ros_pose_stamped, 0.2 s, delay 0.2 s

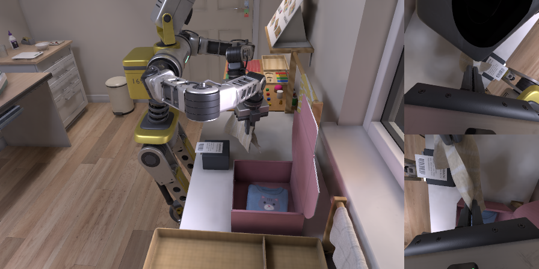R 357 -178 212, -5 15 -99, 94 35 0, 4. L 319 -71 246, 8 -23 -97, -94 -34 1, 2. Base. Camera 322 -1108 810, -13 83 -55, 99 11 -6
right_pose: {position: {x: 0.3566, y: -0.1781, z: 0.2123}, orientation: {x: -0.570, y: -0.817, z: -0.047, w: 0.066}}
right_gripper: {position: 0.0044}
left_pose: {position: {x: 0.3187, y: -0.0709, z: 0.2464}, orientation: {x: 0.813, y: -0.569, z: 0.099, w: 0.074}}
left_gripper: {position: 0.0020}
base: {forward: 0.0000, left: 0.0000, turn_left: 0.000}

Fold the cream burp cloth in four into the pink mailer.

right_pose: {position: {x: 0.3567, y: -0.1782, z: 0.2124}, orientation: {x: -0.571, y: -0.817, z: -0.047, w: 0.066}}
right_gripper: {position: 0.0000}
left_pose: {position: {x: 0.3186, y: -0.0709, z: 0.2465}, orientation: {x: 0.813, y: -0.569, z: 0.099, w: 0.074}}
left_gripper: {position: 0.0000}
base: {forward: 0.0000, left: 0.0000, turn_left: -0.050}
